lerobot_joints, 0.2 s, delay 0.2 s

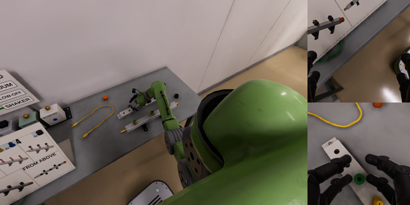R joints 24 -6 51 53 70 -98 50, 597 -247 50, 48 49 -73, 72 -70 0, 20, tips 18 -18 147, 18 18 147, -18 20 146, -18 -19 147. L joints 67 -30 69 71 100 -147 46, 347 431 109, 50 -35 -79, -73 -66 -18, 126, tips 18 74 147, 18 -74 147, -18 -74 147, -18 74 147. Torso joints 786. Base. Head -37 52. Camera 92 -45 746, 49 -37 -79, -60 -80 0
{"right_j1.pos": 23.6, "right_j2.pos": -6.5, "right_j3.pos": 50.6, "right_j4.pos": 53.3, "right_j5.pos": 70.3, "right_j6.pos": -97.8, "right_j7.pos": 50.0, "right_grip.pos": 16, "right_thumb_x.pos": 18.4, "right_thumb_y.pos": -18.3, "right_thumb_z.pos": 146.7, "right_index_x.pos": 18.4, "right_index_y.pos": 17.9, "right_index_z.pos": 146.9, "right_middle_x.pos": -18.4, "right_middle_y.pos": 19.8, "right_middle_z.pos": 146.4, "right_ring_x.pos": -18.4, "right_ring_y.pos": -19.0, "right_ring_z.pos": 146.8, "left_j1.pos": 66.7, "left_j2.pos": -30.1, "left_j3.pos": 69.2, "left_j4.pos": 70.6, "left_j5.pos": 99.9, "left_j6.pos": -146.9, "left_j7.pos": 46.1, "left_grip.pos": 100, "left_thumb_x.pos": 18.4, "left_thumb_y.pos": 74.0, "left_thumb_z.pos": 146.6, "left_index_x.pos": 18.4, "left_index_y.pos": -74.1, "left_index_z.pos": 146.5, "left_middle_x.pos": -18.4, "left_middle_y.pos": -74.1, "left_middle_z.pos": 146.5, "left_ring_x.pos": -18.4, "left_ring_y.pos": 74.1, "left_ring_z.pos": 146.5, "t1.pos": 786.1, "forward.pos": 0.0, "left.pos": 0.0, "turn_left.pos": 0.0, "pan.pos": -37.1, "tilt.pos": 51.8}

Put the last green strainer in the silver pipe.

{"right_j1.pos": 23.6, "right_j2.pos": -6.5, "right_j3.pos": 51.1, "right_j4.pos": 53.3, "right_j5.pos": 70.5, "right_j6.pos": -98.4, "right_j7.pos": 50.5, "right_grip.pos": 4, "right_thumb_x.pos": 18.4, "right_thumb_y.pos": -12.9, "right_thumb_z.pos": 145.2, "right_index_x.pos": 18.4, "right_index_y.pos": 10.5, "right_index_z.pos": 144.8, "right_middle_x.pos": -18.4, "right_middle_y.pos": 13.1, "right_middle_z.pos": 144.9, "right_ring_x.pos": -18.4, "right_ring_y.pos": -11.2, "right_ring_z.pos": 144.9, "left_j1.pos": 66.7, "left_j2.pos": -30.1, "left_j3.pos": 69.2, "left_j4.pos": 70.6, "left_j5.pos": 99.8, "left_j6.pos": -146.9, "left_j7.pos": 46.1, "left_grip.pos": 100, "left_thumb_x.pos": 18.4, "left_thumb_y.pos": 74.0, "left_thumb_z.pos": 146.6, "left_index_x.pos": 18.4, "left_index_y.pos": -74.1, "left_index_z.pos": 146.5, "left_middle_x.pos": -18.4, "left_middle_y.pos": -74.1, "left_middle_z.pos": 146.5, "left_ring_x.pos": -18.4, "left_ring_y.pos": 74.1, "left_ring_z.pos": 146.5, "t1.pos": 786.1, "forward.pos": -0.1, "left.pos": -0.2, "turn_left.pos": 0.0, "pan.pos": -37.1, "tilt.pos": 51.8}
